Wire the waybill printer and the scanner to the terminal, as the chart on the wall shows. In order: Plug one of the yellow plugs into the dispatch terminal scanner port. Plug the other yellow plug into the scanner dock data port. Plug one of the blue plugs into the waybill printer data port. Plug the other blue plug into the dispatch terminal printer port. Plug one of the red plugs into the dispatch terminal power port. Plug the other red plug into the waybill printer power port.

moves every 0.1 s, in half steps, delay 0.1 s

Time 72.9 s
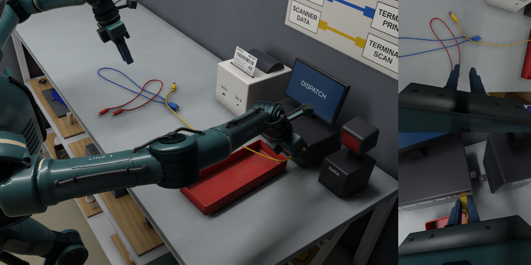C537 R567676458551579534555500417014e489622384 L447647526533595501546485412024e361615548

R498500499
hold
hold
hold
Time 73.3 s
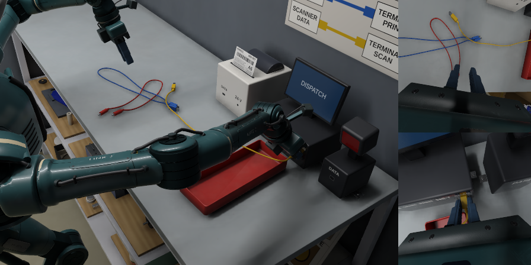C537 R567676458552579534555500417014e489621384 L447647526533595501546485412024e361615548

hold
hold
R496500499
R496500499500500500516
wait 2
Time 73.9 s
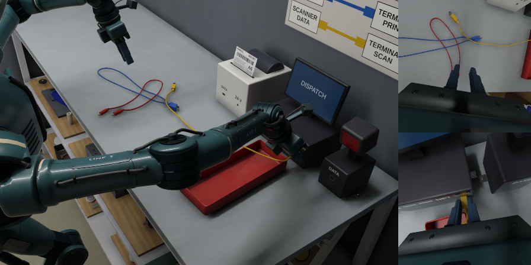C537 R567676458552578534555500417019e489621383 L447647526533595501546485412024e361615548

hold
R497494497
R485478488
R468460477499500502500
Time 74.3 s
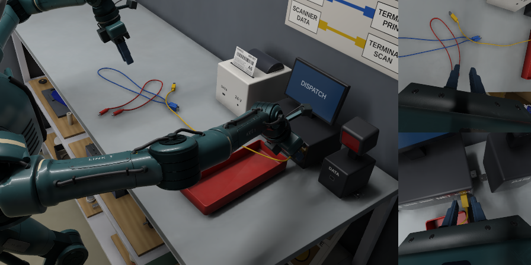C537 R566675457552579534555500417030e489621383 L447647526533595501546485412024e361615548

R449446461498500506500
R433446446496502509500e493442418
R423454434497504514500e487444411
R414462428497504518500
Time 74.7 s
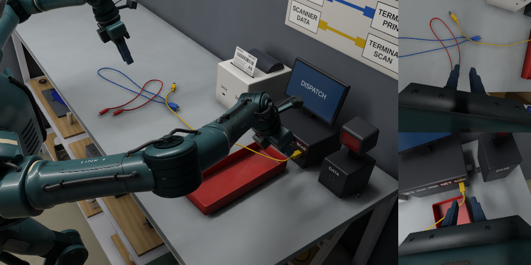C537 R555665448549581533554501416030e489611369 L447647526533595501546485412024e361615548

R414468428497502520500
R415468427497502520500
R415466427497504520500e471480418
R413466426497504520500e467482423
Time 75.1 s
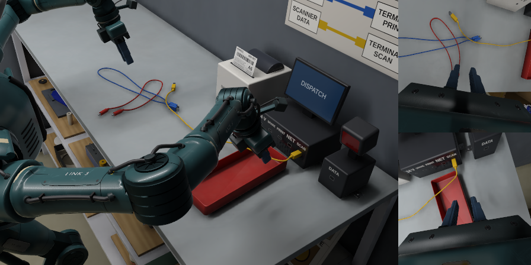C537 R537658432538587530552507415030e485605350 L447647526533595501546485412024e361615548

R412468428497504520500e467492425
R414468428497504520500e465500429
R418468430497502520500e464502433
R426470437497502518500
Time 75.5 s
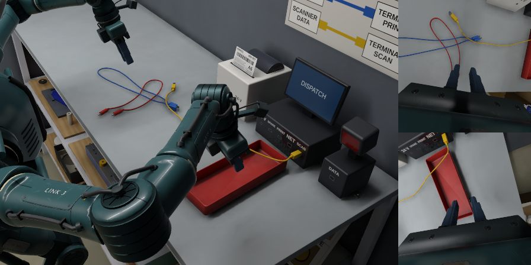C537 R519651417528592527548512413030e478602334 L447647526533595501546485412024e361615548

R443478453497502514500
R463486469498502510500
R482492485
R493498495
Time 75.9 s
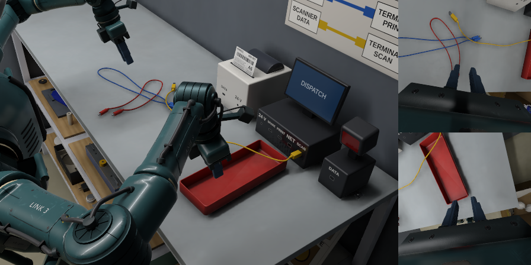C537 R508647408520594526546515412030e472604324 L447647526533595501546485412024e361615548

hold
hold
B500501502
B500507514
B499515532
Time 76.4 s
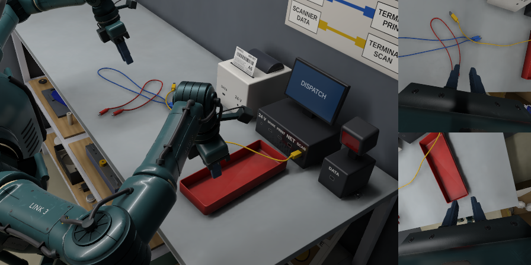C537 R508647409519594526546515412030e472604324 L446647526532595501546485413024e360615548

B499522548
B498526556
B498525554
B499519541
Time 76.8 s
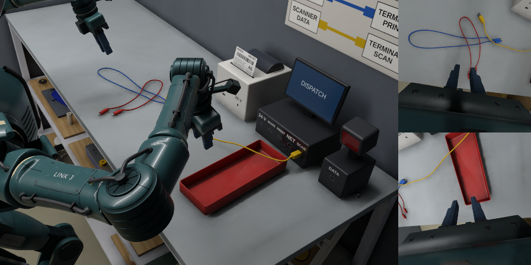C537 R502647436516595529558515420030e478604343 L425647544532595506558485420024e340615552

B500511523
hold
hold
hold
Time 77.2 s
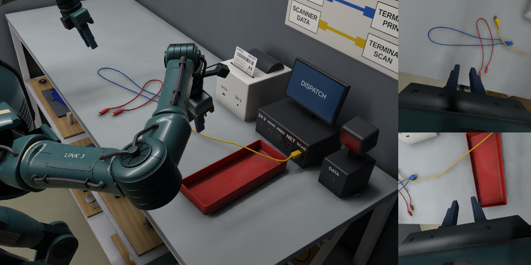C537 R499647447514595529562515423030e480604357 L415647550532594508563485423024e326615553

hold
hold
hold
L504500500500498500500
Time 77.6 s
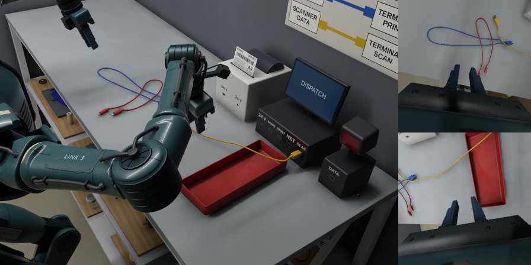C537 R499647446514595530562515423030e480604356 L415647549532595508563485423024e327615553

L521506504500492500500
L543514506500484500500
L570520509497474501500
L588524511497466501500
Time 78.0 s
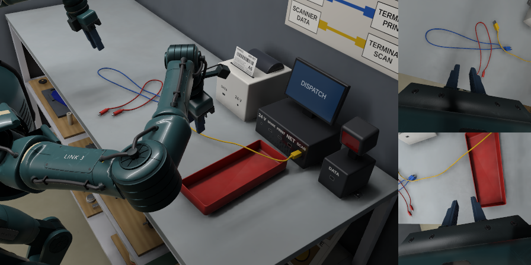C537 R499647446514594530562515423030e480604356 L421649550531595510569485429024e331615554

L596526514498462499500
L597528515500462500500
L600526514500460500500e605494484
L601526513498460499500e603494476
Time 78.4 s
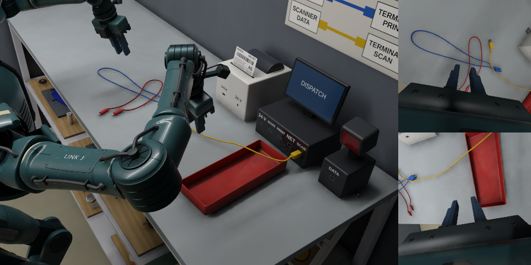C537 R499647446514595530562515423030e480604356 L441654554526595516585485450024e351614554

L602526515499460497500e606498468
L599528516499462497500
L597532515499462497500
L594540513499464497500
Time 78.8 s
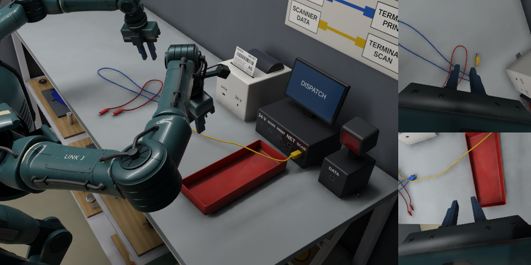C537 R499647446514594530562515423030e480604356 L462660557522595522596484476024e373614547

L575556513501472498500
L549568512501482498500
L524566511
L509548508
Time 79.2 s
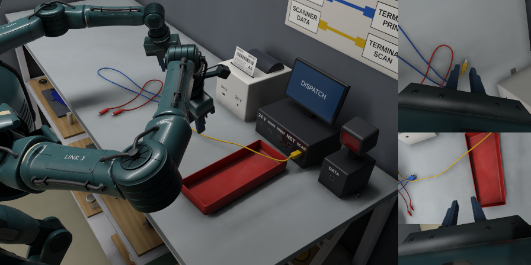C537 R499647446514595530562515423030e480604356 L476672559518595525598483494024e391620537

L502528504
L502508501500500500500
hold
hold
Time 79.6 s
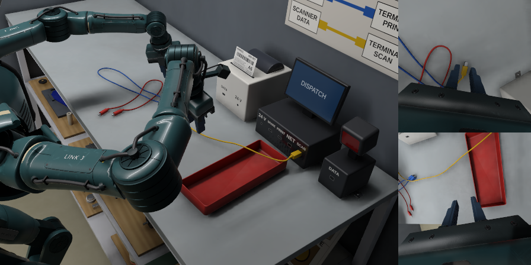C537 R499647446514594530562515423030e480604356 L477677560518595525598483494024e393624536

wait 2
L505514508501498503500
L511530516503496507500
L511540519503496507500
L511536516502498504500
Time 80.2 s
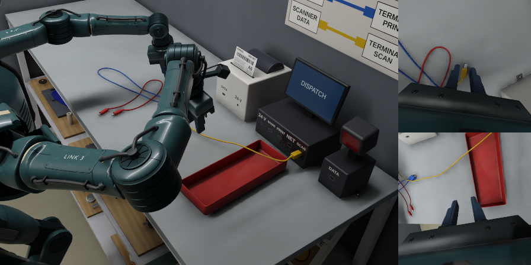C537 R499647446514594530562515423030e480604356 L478680562515595526599485495024e396625533

L506534513
L505528508
L502518504
hold
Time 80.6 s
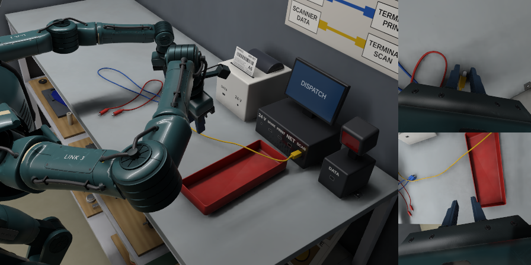C537 R499647446514595530562515423030e480604356 L479687564513595527599487496024e400630528

hold
L501502503500500500476
hold
hold
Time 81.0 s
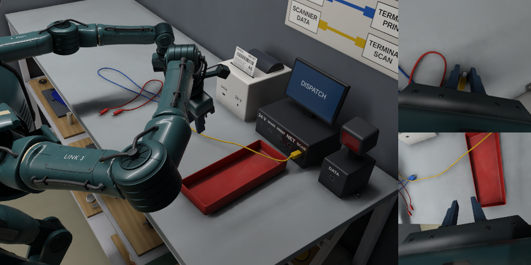C537 R499647446514594530562515423030e480604356 L479688565513595527599487496020e401630528

hold
hold
hold
hold
hold
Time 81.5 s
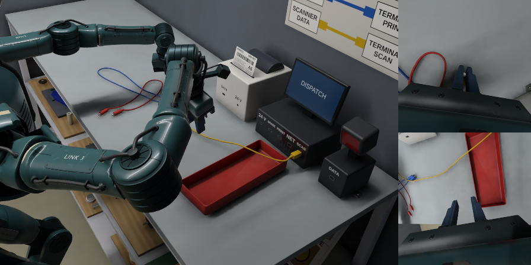C537 R499647446514594530562515423030e480604356 L479688565513595527599487496007e401630528

L498474496
L498448492e490466515
L501418479499502497500e482448517
Re500502500 L505406463500508493500e478446524
L516408441499516487500e470454524
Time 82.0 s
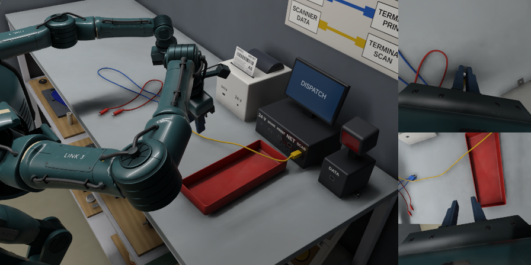C537 R499647446514595530562515423030e480603356 L479678563514595527599486495007e399624530

L525426424496524481500e472464522
L537436412496528476500
R500500500500500500503 L538452408495530475500
R500494507506502502500 L541460407493530474500
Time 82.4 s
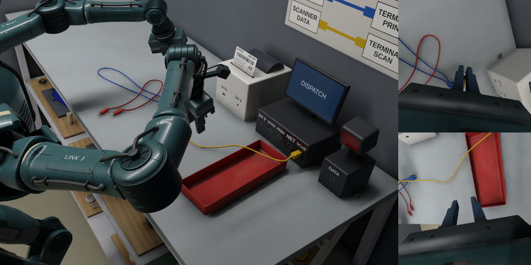C537 R499647446514594530562515423030e480605356 L484661548530593522595474481007e393616535

R499486516515504503500 L539462406492530476500
R500478526526506505500 L538464403490530475500
R498474532531508508500 L538468403489530476500e501504498
R498470537533508507500 L538472403486532477500e509506494
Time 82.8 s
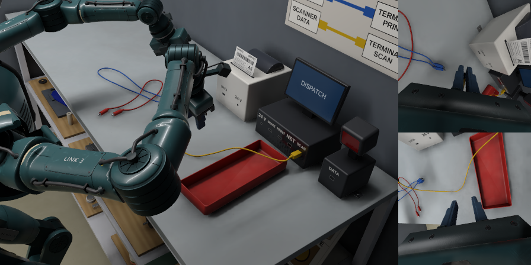C537 R499644449513591539560524424033e480606355 L492653528550586509582456463007e392616536

R498468539536508507500 L537474402485532479500
R498466539537508505500 L537476402485530479500
R500464538537510505500 L534476406485528479500
R500464538537510505500 L533480405482530479500
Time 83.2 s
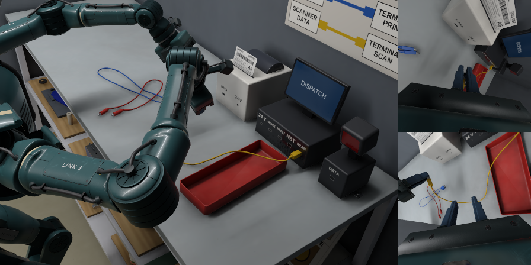C537 R498637457512579560554545429033e479608352 L500647508563577488564440452007e395618533

R501470539534508505500 L530482412483528482500
R504488550530506505500 L525486431487522487500
R507508559522504502500 L515490455491514492500e514506485
R508520555512504500500 L507496478494508494500
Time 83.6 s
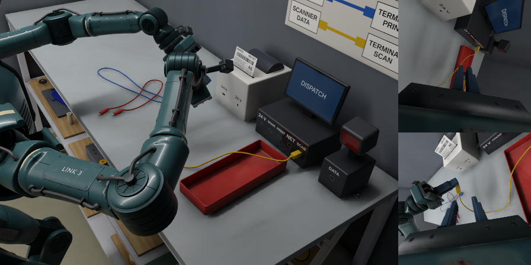C537 R499632466513563577548564440033e479611351 L507644489568566468546428448007e400624529

R506522539504502500500
R503516521 L500500500
hold
hold
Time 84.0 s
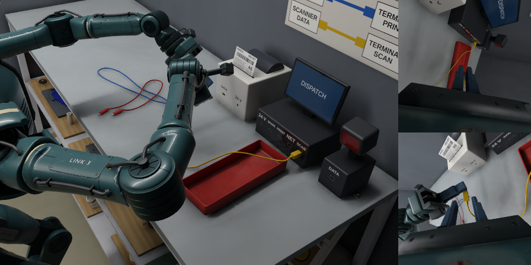C537 R500635475514559580547567442033e482610357 L507643487568564464542425448007e400624528

hold
R501514513498504499500
R503528525497508501500
R504532531497506501500e509486534
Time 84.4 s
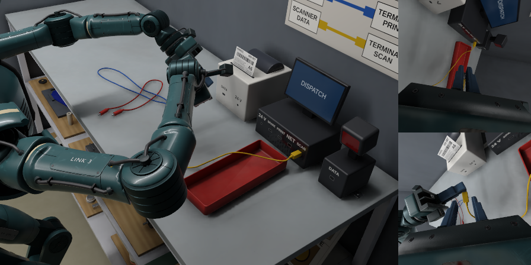C537 R500637477516559579546567441033e483609358 L507643487568564464542425448007e400624528

R506524528
R504510517
hold
R500502500
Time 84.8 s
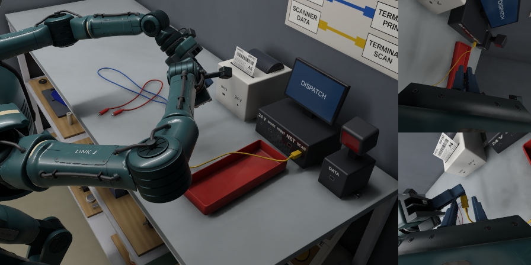C537 R501641482517560578545566440033e484607364 L508643487568564464542425448007e400624528

R500502500500500500467
hold
hold
hold
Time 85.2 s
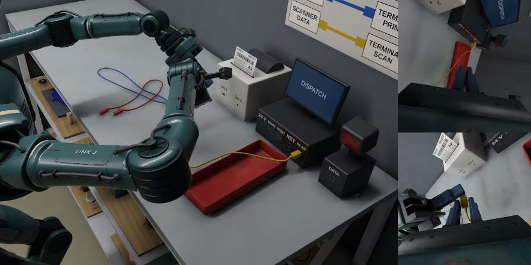C537 R501642482517560578545566440015e484608364 L508643487568564464542425448007e400624528

hold
L500500500
hold
hold
L500500500500500500517
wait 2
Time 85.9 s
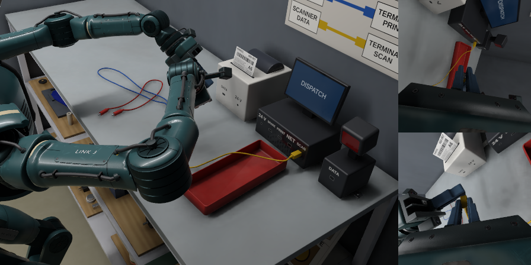C537 R501642482517560578545566440014e484608364 L508643487568564464542425448012e400624528

hold
L491492503
L476480511
L457468527503500502500
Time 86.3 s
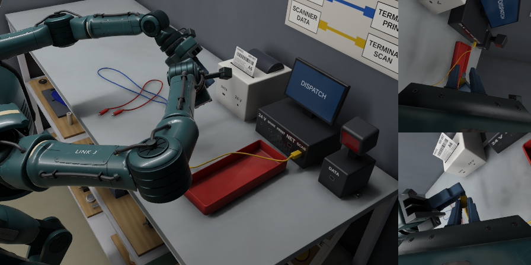C537 R501642482517560578545566440014e484608364 L507642487568564464542425448024e400624529

L436464540505500503500
R507504493497500498500 L420474551507500507500e437476554
R523512479493500496500 L411492557512500510500
R544524461489502491500 L408504562516500512500
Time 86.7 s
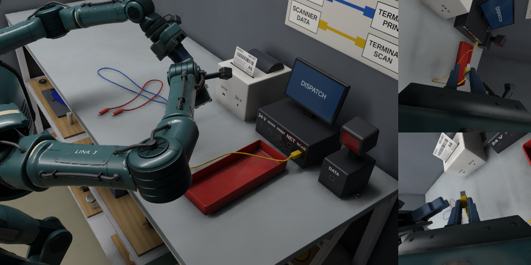C537 R501642481517560578545566439014e484607363 L495636494567566466544428446024e390620538

R562536445484502488500 L410514563517500514500
R572540437481502485500 L410514563516500515500
R575542432480502487500 L410514563518502516500e426488533
R576544430478502486500 L409514565518502516500
